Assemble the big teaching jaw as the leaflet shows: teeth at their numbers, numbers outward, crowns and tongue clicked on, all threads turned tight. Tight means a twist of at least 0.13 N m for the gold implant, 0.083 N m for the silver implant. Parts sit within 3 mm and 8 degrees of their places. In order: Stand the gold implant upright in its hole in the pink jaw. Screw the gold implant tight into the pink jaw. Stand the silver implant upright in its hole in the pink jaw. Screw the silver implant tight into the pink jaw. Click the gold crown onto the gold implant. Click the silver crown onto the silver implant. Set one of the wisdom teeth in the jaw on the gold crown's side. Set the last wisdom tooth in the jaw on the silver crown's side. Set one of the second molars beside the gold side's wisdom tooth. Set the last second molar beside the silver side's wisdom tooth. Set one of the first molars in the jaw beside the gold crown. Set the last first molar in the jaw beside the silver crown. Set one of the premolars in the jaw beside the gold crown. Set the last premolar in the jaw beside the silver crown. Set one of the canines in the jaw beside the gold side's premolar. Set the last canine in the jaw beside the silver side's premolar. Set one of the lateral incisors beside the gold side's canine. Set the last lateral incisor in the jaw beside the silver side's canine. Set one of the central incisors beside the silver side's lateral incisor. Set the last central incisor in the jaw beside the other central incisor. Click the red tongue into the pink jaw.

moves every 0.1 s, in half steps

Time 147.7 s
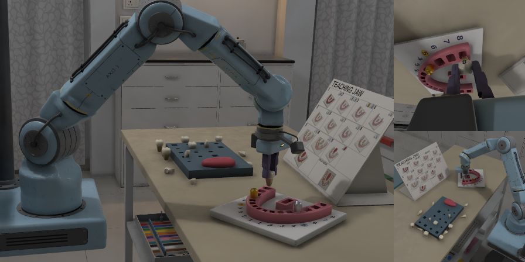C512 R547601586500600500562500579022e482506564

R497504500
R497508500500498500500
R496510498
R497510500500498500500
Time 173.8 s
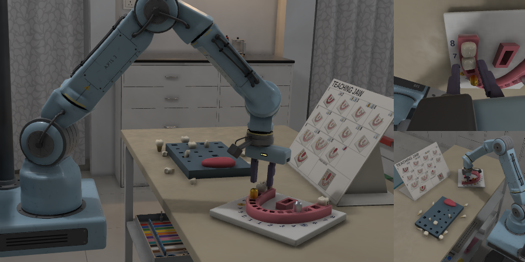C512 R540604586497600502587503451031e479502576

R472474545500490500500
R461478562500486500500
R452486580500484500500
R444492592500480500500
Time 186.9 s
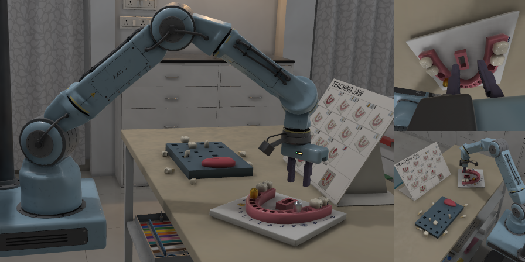C512 R560600577500600502576501436031e489511573

R447496598498474501500
R443496600498474501500
R445496599500476500500
R447496598500476500500
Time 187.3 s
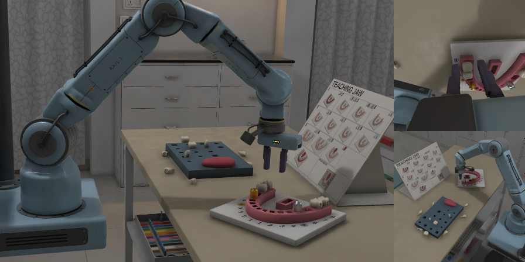C512 R547599599500600501587501451031e482504582

R445496596500476500500
R445496596500474500500
R448496596500474500500
R445496599500476500503
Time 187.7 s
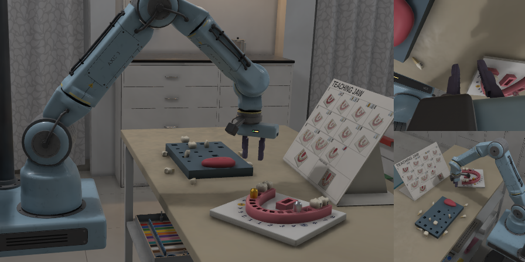C512 R535598620500600501595500469031e476499591

R445496596500476500500
R447496598500474500500
R447496598500474500500
R444496598500476500500
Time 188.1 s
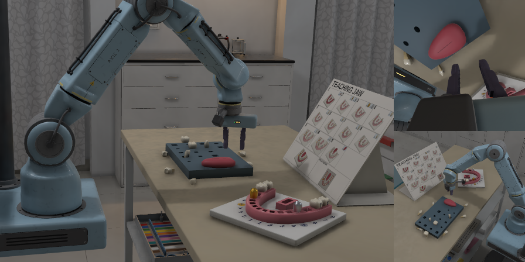C512 R523598641500600500599500488034e472498600

R445496599500476500500
R447498598501476502500
R445498599501474502500
R445496596500476500500
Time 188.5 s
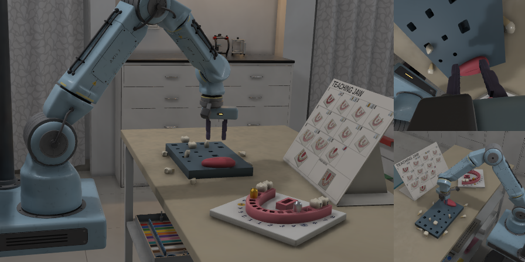C512 R511597662500600501600500507034e469498609

R445496599500476500500
R448498596500476500500
R452502588500476500500
R455506580500480500500
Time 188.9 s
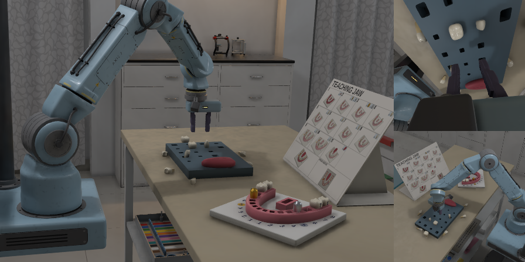C512 R499597682500600500597500525034e467502620

R468512558500486500500
R478518539500490500500
R489516518500494500500
R495514507
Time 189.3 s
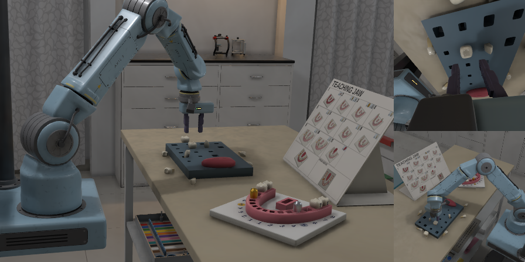C512 R495600690500600500595500531034e467505627

hold
hold
hold
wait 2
R500508500
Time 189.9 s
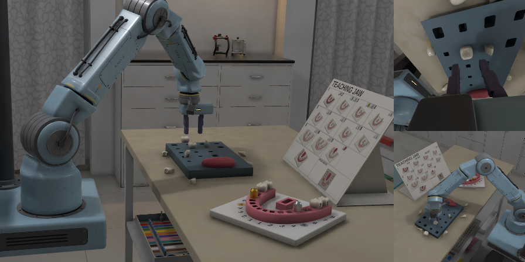C512 R495601690500600500595500531034e467505627

R500516503500502500500
R500526503
R500534503501502502500
R501536502
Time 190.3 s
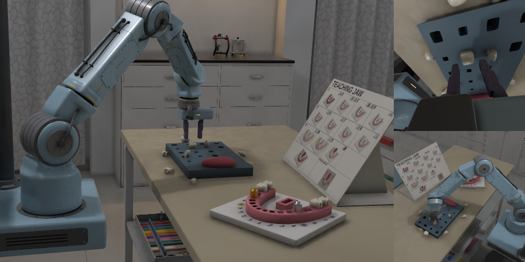C512 R495606690499600500595501530034e469508629

R500534500500502500500
R500526500
R500516500
R503506500
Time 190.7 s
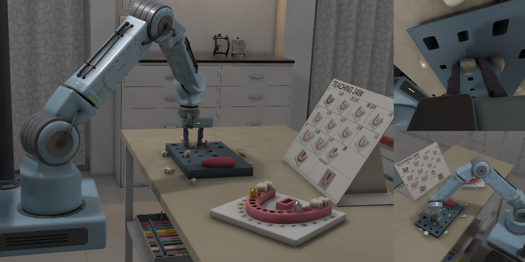C512 R495612690499600500596501529034e471510631

R503502500
hold
hold
R500498500500500500489
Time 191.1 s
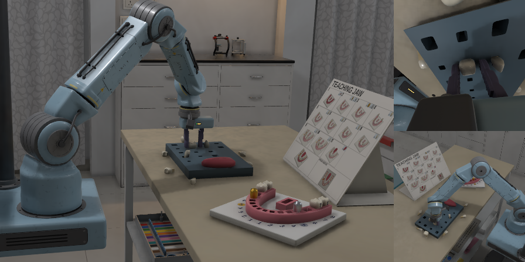C512 R495612690499600500596501529034e471511631

hold
R501500502
hold
R500500500500500500495
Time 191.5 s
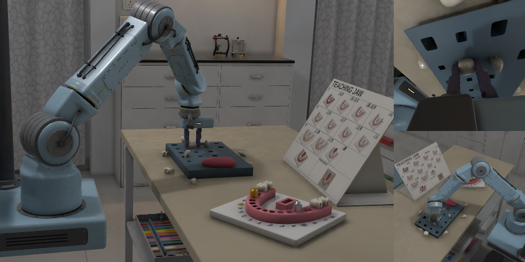C512 R495612691499600500596501529026e471511631

hold
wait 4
R500492500
R500482500
R500468500
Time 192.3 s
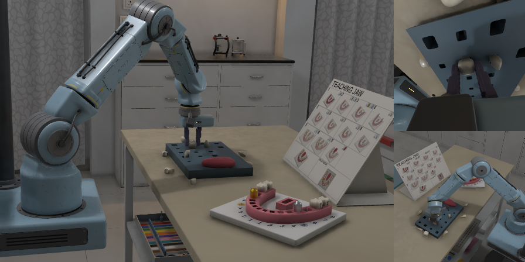C512 R495610690499600500596501529025e470510630

R500454500
R500442494
R504440486500502500500
R511448467500506500500
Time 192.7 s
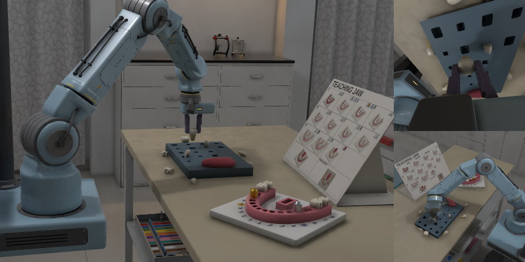C512 R496598689500600500596500529025e467504626

R520460446500510500500
R529476423500514500500
R533490406500516500500
R537496395498518501500
